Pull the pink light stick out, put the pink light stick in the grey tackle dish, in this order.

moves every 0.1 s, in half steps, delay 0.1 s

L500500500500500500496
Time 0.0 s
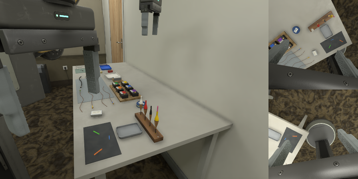C523 R476526295500600500458500409110e414435269 L516503401500600500458500409110e456436425

L499510497498502499500
L498524495497504496492
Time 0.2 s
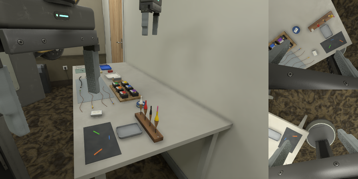C523 R476526295500600500458500409110e414435269 L516503400500600500458500409106e456436425

L497548492493506490500
L497568488488510483492
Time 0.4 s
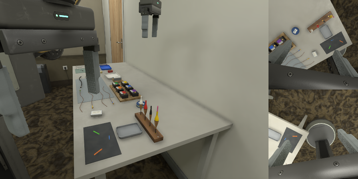C523 R476526294500600500458500409110e414435269 L516506400502600499456500410098e457437428

L498580481483516479500
L497582479480518477493
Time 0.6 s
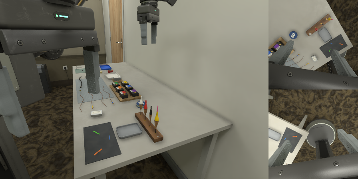C523 R476526294500600500458500409110e414435269 L515514398508600494453499412090e457442436

L498578477481520475500
R499500497 L500574476481520475494
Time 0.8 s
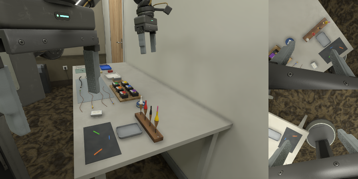C523 R476526295500600500458500409110e414435269 L515522396515598486447496415083e457449445

L501570474479520475500
L501568474479520475493
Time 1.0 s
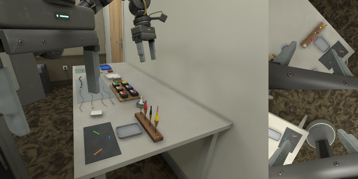C523 R476526294500600500458500409110e414435269 L515530394522595479441496419077e457458453

L500568476479518475500
L502568477481518475492
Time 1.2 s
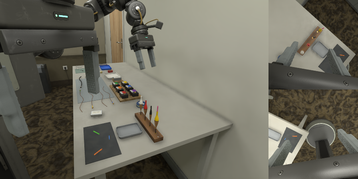C523 R476526294500600500458500409110e414435268 L515537391528591470435495424070e458468460

L503570470481520475500
L504570469481520475492
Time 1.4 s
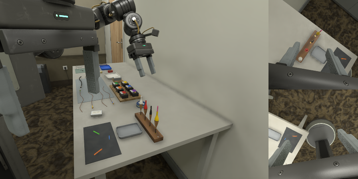C523 R476526295500600500458500409110e414435268 L515543389534586462430496429062e458479466

L505574465481518475500
L507576461482516476496
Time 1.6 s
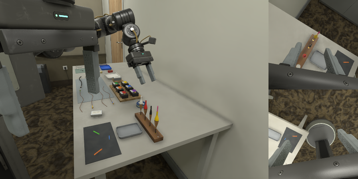C523 R476526294500600500458500409110e414435269 L516551386538580453425497434054e459493470

L507566466486512482500
L506550472492508489500e502596492
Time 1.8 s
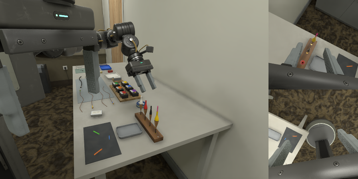C523 R476526295500600500458500409110e414435268 L516558382541574446421499438050e460512472

L504530482496504494500e497538496
hold
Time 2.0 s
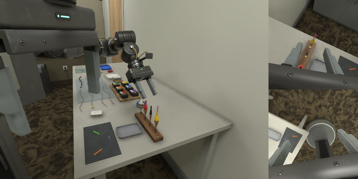C523 R476526295500600500458500409110e414435269 L517563379542571444420500440050e460524471

hold
hold
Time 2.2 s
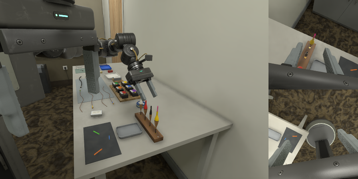C523 R476526294500600500458500409110e414435269 L517564379542571443420500441050e460526471

L500500500
hold
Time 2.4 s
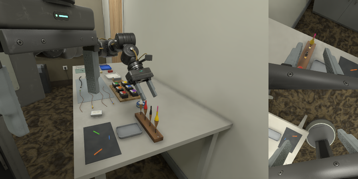C523 R476526294500600500458500409110e414435269 L517564379542571443420500441050e460526471

hold
hold
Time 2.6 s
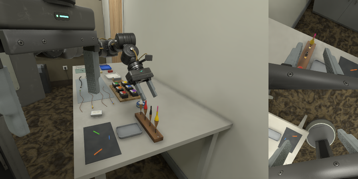C523 R476526294500600500458500409110e414435269 L517564379542571443420500441050e460526471

L501500498500502500468
L510510489e512510493
L517518477500500500500e527528480
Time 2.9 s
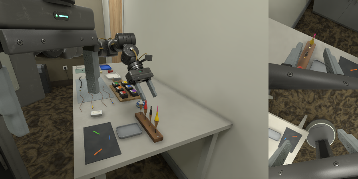C523 R476526294500600500458500409110e414435269 L517564379542571443419500441050e460525471

L524524467e537550469
L526524464
